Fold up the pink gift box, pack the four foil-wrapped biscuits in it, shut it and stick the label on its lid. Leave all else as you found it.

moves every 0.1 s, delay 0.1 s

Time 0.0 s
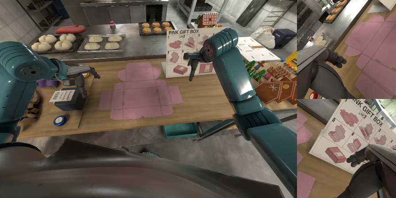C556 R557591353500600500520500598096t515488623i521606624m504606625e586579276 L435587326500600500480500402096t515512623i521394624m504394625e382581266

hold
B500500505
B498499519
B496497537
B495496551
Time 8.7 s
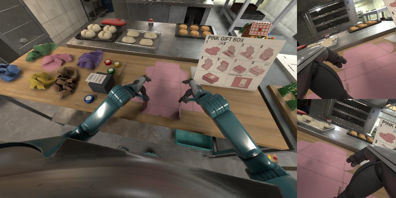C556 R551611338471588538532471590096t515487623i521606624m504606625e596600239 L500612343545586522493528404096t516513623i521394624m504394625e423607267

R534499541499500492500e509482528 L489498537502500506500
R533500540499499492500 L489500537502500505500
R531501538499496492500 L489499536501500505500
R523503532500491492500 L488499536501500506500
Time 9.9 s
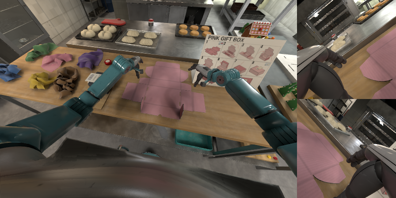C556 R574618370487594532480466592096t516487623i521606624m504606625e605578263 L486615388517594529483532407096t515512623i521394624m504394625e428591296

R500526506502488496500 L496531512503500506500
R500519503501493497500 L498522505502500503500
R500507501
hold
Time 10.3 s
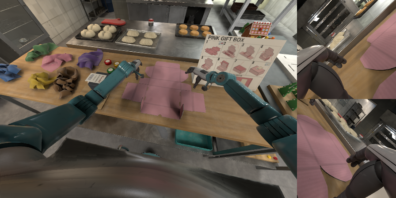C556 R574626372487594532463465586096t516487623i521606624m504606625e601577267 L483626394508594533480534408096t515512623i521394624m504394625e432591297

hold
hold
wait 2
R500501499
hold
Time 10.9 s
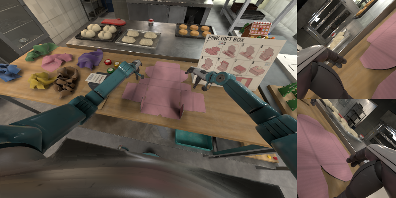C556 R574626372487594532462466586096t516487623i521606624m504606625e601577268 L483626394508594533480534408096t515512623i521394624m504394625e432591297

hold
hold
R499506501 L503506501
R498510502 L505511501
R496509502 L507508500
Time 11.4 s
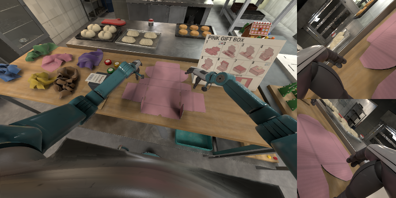C556 R574627372487594532462466586096t516487623i521606624m504606625e601578268 L484627395508594533480534408096t515512623i521394624m504394625e433591297

R494504501500500501500 L507505498t501499501
R493503501500499504500t500502501 L507505499499500497500
R494502501501499508500 L506505499498500492500t505499501
R499501500503500513500t503504502 L501505500498499487500
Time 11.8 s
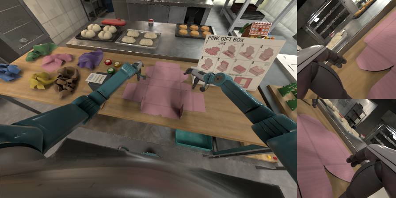C556 R572629373485594531463465586096t513485622i521606624m504606625e599578269 L486628395509594533480534408096t511513622i521394624m504394625e435591297

R503500499504501517500t504505502 L496505500497499483500t506499501
R505501499505501520500t506506502 L494506501497499481500t507499501e485500497
R505501499505500520500t506506502 L495506501497500481500e486499498
R504500499504500516500t506507502 L496503501497500484500t507499501
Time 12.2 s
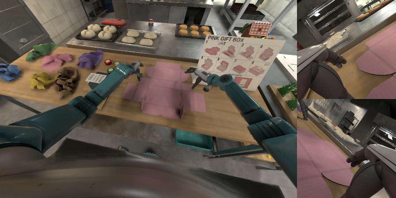C556 R573627374465587535472455584096t513485622i521606624m504606625e596582268 L486629395529592528488533406096t513512623i521394624m504394625e431591297

R502497499504500512500t505506502 L497499501498499488500t506500500
R499493500503500507500 L500493500500499493500t506500500
R496488501 L503487500
R493483501 L506484499
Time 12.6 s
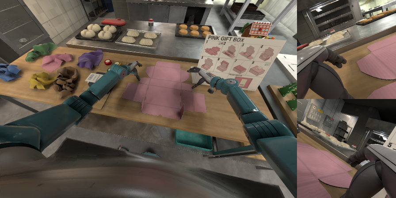C556 R575625372452579538479448583096t514488623i521606624m504606625e594584267 L485628394543587525493531405096t514512623i521394624m504394625e427591296

R491481501t505505502 L509481499t507500500
R487480502t507505502e509496496 L513480498
R484479504500502502500e509494498 L517479497t508500500
R481481506498506502500e511492498 L522481495500499498500t509499500
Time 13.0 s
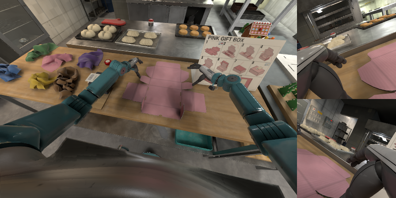C556 R572617373452579538479447582096t512487623i521606624m504606625e598583266 L487620394544586525493531405096t513513622i521394624m504394625e427590297

R478486507495511503500t509506502e512489500 L526485494
R477494507495513504500e509489502 L528493494499499498500t510499500
R476502506496512504500e501496503 L527499495499499498500t505499500
R475508506496512504500 L526504496500499498500
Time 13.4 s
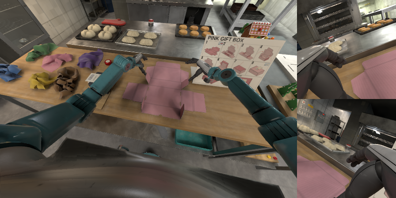C556 R566610376455580540491452587096t519490624i521606624m504606625e603577267 L496613392545586525493531405096t522512622i521394624m504394625e432590298

R476514507496514504500t499499500 L527509496500499498500t498498500
R478516508496516504500t497497499 L527514495500500498500t497496501
R483519506494517504500t496497499 L525517494501500497500t497497501
R487523505493518504500t495497498 L521520495t498498500
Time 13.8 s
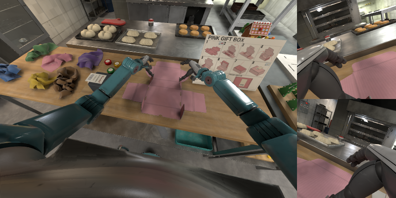C556 R556614378458581542510459590096t522492624i521606624m504606625e595584267 L507615390548585524495530405096t522510622i521394624m504394625e440592297

R491525504493517503500t496497498 L517522496500500498500t494499500
R494523502494514503500t498497498e473512500 L512520497t498500500
R496518501497508501500t498498499e484505501 L507516498
R496512501499503500500t497500499e491503501 L504511499
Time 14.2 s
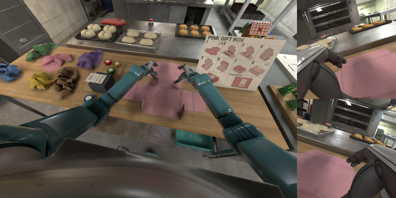C556 R552624380463583542533469589096t517489622i521606624m504606625e581592267 L515624388550583524495530405096t518508623i521394624m504394625e446593295

R498507500t498501500e495502500 L503507500t499500500
R499504500t501503501e498501500 Lt501500500
Rt502504501e498501500
Rt501504501 Lt499499500
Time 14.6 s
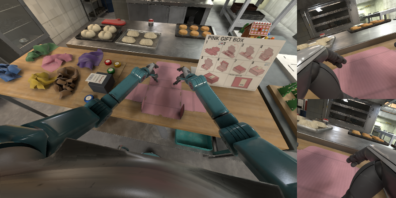C556 R551626381464583542535470589096t516489622i521606624m504606625e579592268 L516627388550583524495530405096t518508623i521394624m504394625e448593295

Lt502500500
Lt501500500
Rt499503500
R500499501t499513503i500496501m500496500 L500497500t499499500
R501487500500500499500t499518503i500490501m500490500 L498486500499500501500t501500500
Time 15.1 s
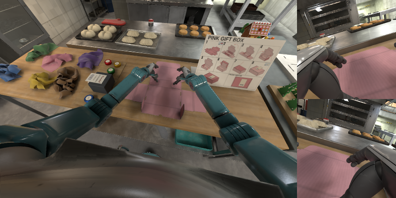C556 R551626380464583542535471589096t516491622i521605624m504606625e579592268 L516627388550583524495530405096t518508623i521394624m504394625e448593295

R503473498498499497500t499517502i500488501m500488500 L495472500498501503500
R506461495496498496500i500488500m500488500 L492461497497502505500t499500500
R508461488495496494500t500506500i500489500m500488500 L492463493496502507500t497503501e486487514
R509473477498491491500t500505500i500489500m500488500 L497476488495502507500t496504500e487487513
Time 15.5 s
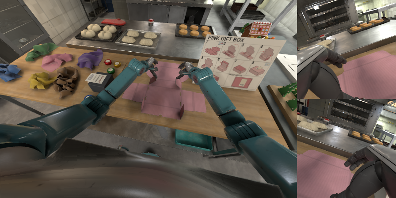C556 R553615378467586538532473591067t515510625i521590626m504592625e582590269 L514615387546586520492527404096t518508623i521394624m504394625e445592297

R510485467501486489500t500505500i500489500m500488500 L501490484494502507500t499504500e490490510
R510491463503484489500t500506500i500489500m500488500 L503496482494502507500t499502500
R510490463503484489500t500508500i500489500m500488500e538492475 L503496482494502507500
R509491463503484489500t500508500i500494500m500495500 L503496482494503507500
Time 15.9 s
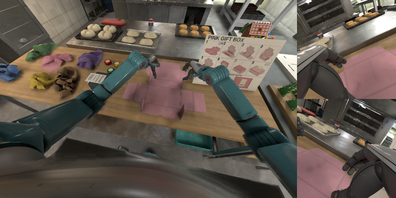C556 R557608365474590534510468594045t515516625i521576626m504576625e595588262 L513610380537592512487518402096t516512623i521394624m504394625e440588301

R509490464503484489500t500503500i500496500m500496500 L503496482494503507500
R509491464502484489500t500501500i500498500m500499500 L503496482494502507500
R507492466502484489500t500506498i500494499m500496499 L502496483494502507500
R503495469502484490500t500502500i500499500m500499500 L502496483494502507500
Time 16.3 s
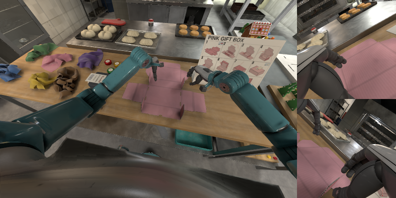C556 R561604350482593533483464592035t515521625i521570626m504571625e609583252 L514609372528596503483508402096t515512623i521394624m504394625e441586302

R498498472503484490500t500501500i500501500 L503496482494502507500
R494499475503484489500 L504496482494502506500
R492501477503484489500 L504497482494502506500
R491502479503485489500 L504498483493502506500
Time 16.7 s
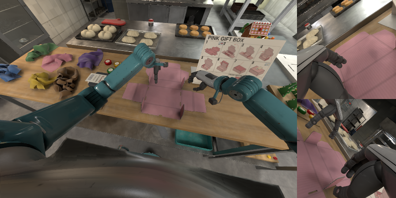C556 R560603338490594534457465584032t515523625i521570625m504570625e618577245 L515607364518598494480498402096t515512623i521394624m504394625e444585303

R490502479502485489500 L504501483493502506500
R490502479502485489500 L506503483493502505500
R489502479503484489500 L507505484492502504500e508495503
R490502479503484489500 L508507485491501503500e505492505
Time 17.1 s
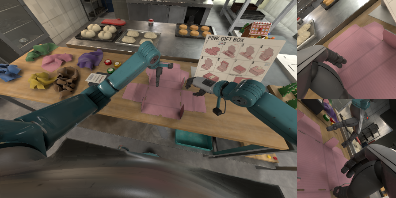C556 R556603329498593536435471570032t515523625i521570625m504570625e621573242 L517608356510598484477487404096t515512623i521394624m504394625e447583304

R490502479503485489500 L508508486491501503500e505493505
R490503479503485489500 L509509486491501502500e508496502
R489503479503485489500 L510511486491501502500
R490502480503485489500 L510512486492501502500
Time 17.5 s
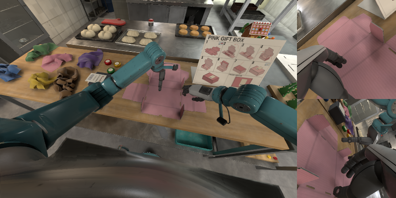C556 R552604321504591541417480552032t515523625i521570625m504570625e623570241 L520611349506596471477473407096t515512623i521394624m504394625e450581305

R490503479502485489500 L510513486492501502500e507497501
R490503479502485489500 L510515487492501501500e506495503
R490508480503485490500 L510518490493501501500
R492521483502488492500 L509521493
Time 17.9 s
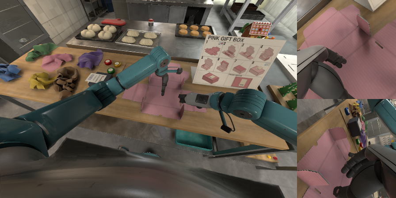C556 R548605312509588546405493532032t515523625i521570625m504570625e624568241 L524617343503592460476462411096t515512623i521394624m504394625e454580306

R494526488501491494500 L507520496
R497516494 L503511498500500500500
R499505498500499499500 L501503500
hold
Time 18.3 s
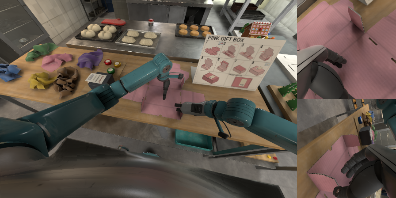C556 R546613308510587549402500521032t515523625i521570625m504570625e623571240 L526623341502591458476460412096t515512623i521394624m504394625e456581304

R500500500
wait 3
R500499501
hold
hold
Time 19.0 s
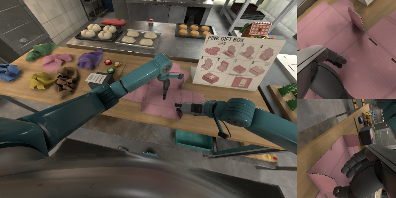C556 R546613308511587549402500521032t515523625i521570625m504570625e623571240 L526623342502591458476460412096t515512623i521394624m504394625e456581304

hold
R501508500t500505500i500495500m500495500 L501506500
R501515501t500506500 L502512501
R501518501i500495500m500495500 L502513500
R501516500t500505500i500494500m500495500 L500511500
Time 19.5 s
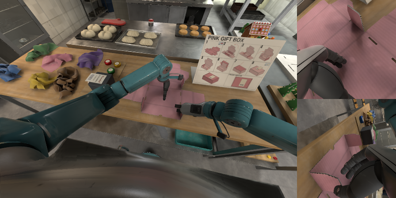C556 R546616308511587549402500521025t515527625i521567626m504567625e623572240 L527626342502591458476460412096t515512623i521394624m504394625e457582303

R500512500t500505500i500495500m500495500 L499513499
R500508501t500505500i500494500m500495500 L499515498m501497500
R500505501t500505500i500494500m500495500 Lm501495501
R500503501t500505500i500494500m500495500 Lm501493501
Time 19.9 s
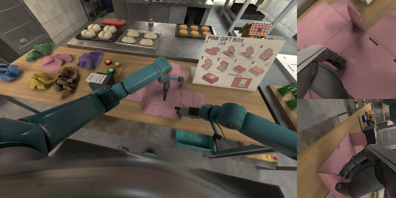C556 R547621309511587549402500521013t516533625i521560626m504561625e622574239 L527627343503592461476463410096t515512623i521394624m504399624e457582303

Rt500505500i500494500m500495500 Lm501492501
Rt499505500i500494500m500495500 Lm501490501
Rt499506500m500494500 Lm501489501
Rt500504498i500496498m500499499 Lm501488501
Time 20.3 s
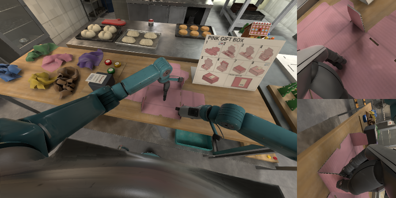C556 R546622309511587549402500521001t515538625i521554626m504555626e622574239 L528627343503593462476464410096t515512623i521394624m504400624e457583303

R502498505497500501500t501512495i499492496m500498497 Lm501487501
R503495509493500501500t502519491i499488494m500496496 Lm501486501
R503492514488500502500t502520492i499487494m500494497 Lm501485500
R504491518486500503500 Lm501483499
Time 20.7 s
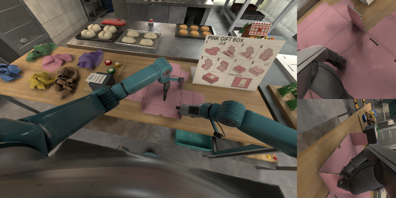C556 R547621310510589545402500521000t515540624i521553625m504554625e622573241 L528627343503593463476464410096t515512623i521394624m504399626e457583303

R506491522484500504500t502518493 L498514497m502482498
R507492525482501504500 Lm502482498
R506494527482501504500 Lm502483497
R505496528482500504500 L497515497493501501500
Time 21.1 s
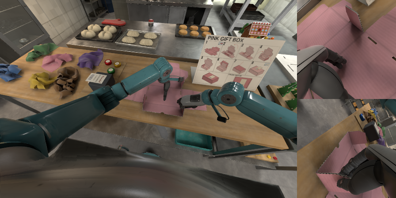C556 R549619316505597523402500522000t516540624i522552625m504554625e619570252 L528627344503593463476465409096t515512623i521394624m504395626e457583303

R505499528483500504500
R505503527485500503500
R505508525489500502500e481498524 Lm500487498
R505512523493501501500 Lm500488498
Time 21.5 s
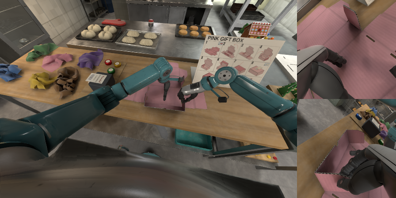C556 R551618326500600498402500521000t516540624i522551625m504555626e612569264 L528627344503593463476465410096t515512623i521394624m505392625e457583304

R505516520495501501500m501492495
R505518517496500500500
R505521514497500500500 Lm500489499
R504522511497500500500
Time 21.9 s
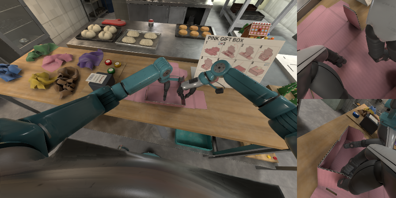C556 R552621333497599489402499521000t515540624i522551625m504555626e605569272 L528627344503593463475465410096t515512623i521394624m505392625e457583304

R503518506
Lm499489499
L498515496
Lt500503499m499488498
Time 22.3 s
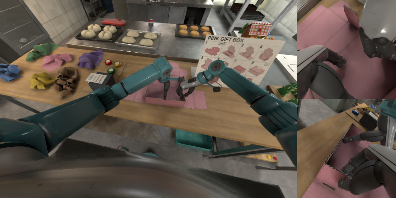C556 R553624336496599487402499521000t514540624i522551625m504555625e601570274 L528627344503593463475465410096t515510623i521394624m505394626e457582304

Rt505518493m500491496 Lt501504499
L497511497
L498502499
L499493500t501506498
R502509498 L501482501494500501500t501508497
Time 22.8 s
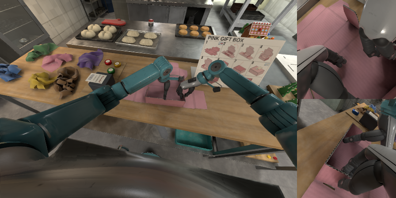C556 R552624336496599487402499521000t514540624i522551625m503555626e601570274 L528626343503592461475463410096t515508624i521394624m505392625e457582304

L502478497t500508497m499501500
L503481491t500502499m500509501
Rt506519493m501490495 L502489484t499498501m500510501
L502496478m500507501e493505498
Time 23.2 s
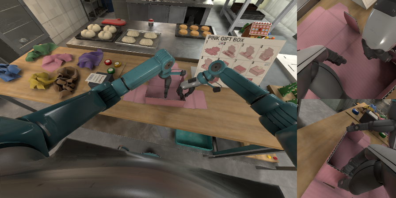C556 R553625336496599487402499521000t514540624i522551625m503555626e601570274 L528619341502590457476459412096t516515622i521394624m504386624e459579305

L501504478e490504500
L500511483e491504499
L500517490e495506497
L500521497
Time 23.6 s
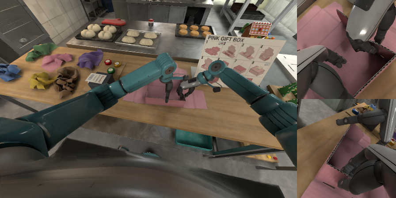C556 R553625336496599487402499521000t514540624i522551625m503555626e601570274 L528619333502590457476459412096t515513623i521394624m504393625e455581304

L501521503
L501517506
Rt507519492 L501512505
L500514502m501495500
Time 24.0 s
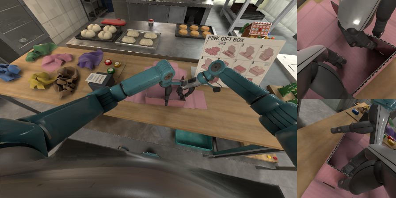C556 R553625336497599487402499521000t514540624i522551625m503555626e601570274 L529626333502590457476459412096t515513623i521394624m503398625e455583303

L500514501m501492500
Lm501489500
Lt501498501m501486500
Lm501484500
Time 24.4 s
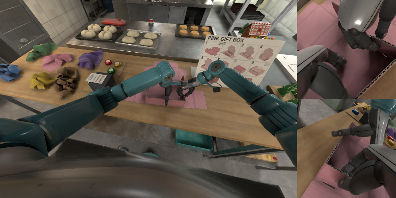C556 R553625336497599487402499521000t514540624i522551625m503555626e601570274 L529627335502591460476461411096t515514622i521394624m503404625e456583303

Lt501497501m502482499
R501507498t506514495i498492497m501492496 Lt501496501m502480499
R500504499t502505499i499497499m500497499 Lt501496501m502478498
R500500500500500500500t500499500i500501500m500501500 Lm502477498
R500499500t500499500i501501500m500501500 Lt500498501m502475498
R501496501t500499500i501502500m500502500 Lm502473497
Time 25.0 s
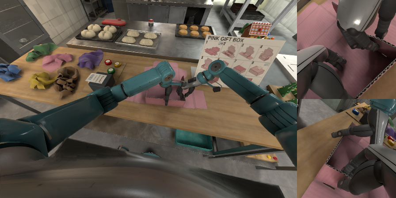C556 R553624336497599487402499521000t514538624i522552625m503556626e601570274 L529627335502592460476461411096t516512623i521394624m504403625e456583303

R501480503501500500500t501498500i500502500m500502500 Lm503472496
R502464507503500499500t501495500i500507500m500505500 Lm503471495
R504467516508500498500t501489499i500513500m500510499 Lm503470494
R506480525514500497500t500488500i499515500m500512499 Lt501496501m503470494
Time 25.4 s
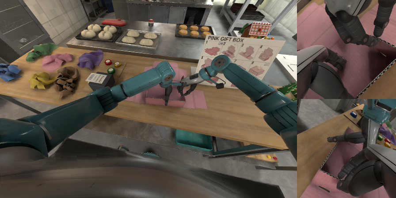C556 R553616337497599490402500521006t514536624i522555625m503559626e603566274 L529627335502592460476462411096t515513623i521394624m504402626e456583303

R507492530517500497500t500491500e503493501 Lm503469493
R508497531517501496500m501504500 Lm504468493
R508500530517501496500 Lm504468492
R507501530518500496500 Lm504467492
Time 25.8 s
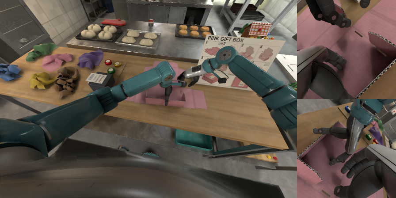C556 R556610348503599512402500522031t515524624i522569625m504570625e604563275 L529627335502592460476462411096t515511623i521394624m504401626e456583303

R507502530518500496500 Lm503470491
R507503530517500496500 Lt501499500
R506508528516500497500 Lm502474492
R506513525514500497500 Lm501475493
